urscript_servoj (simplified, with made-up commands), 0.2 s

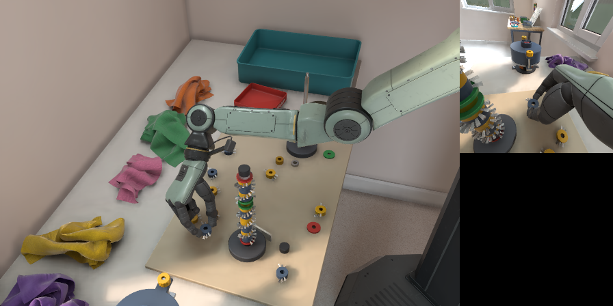R joints 44 42 44 45 -85 -49, 634 -302 96, -9 46 -88, 98 19 0, 14, tips 20 31 149, 21 74 150, 8 54 77, -13 51 68. Torso joints 670. Camera 879 333 960, -34 -65 -68, -86 50 -5
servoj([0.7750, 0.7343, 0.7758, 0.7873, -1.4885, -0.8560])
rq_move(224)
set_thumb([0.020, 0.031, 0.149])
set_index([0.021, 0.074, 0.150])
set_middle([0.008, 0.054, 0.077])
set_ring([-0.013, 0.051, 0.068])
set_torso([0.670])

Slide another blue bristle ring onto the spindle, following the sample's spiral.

servoj([0.7756, 0.7377, 0.7497, 0.7891, -1.4739, -0.8720])
rq_move(254)
set_thumb([0.021, 0.039, 0.148])
set_index([0.022, 0.067, 0.148])
set_middle([0.008, 0.054, 0.076])
set_ring([-0.013, 0.051, 0.069])
set_torso([0.694])
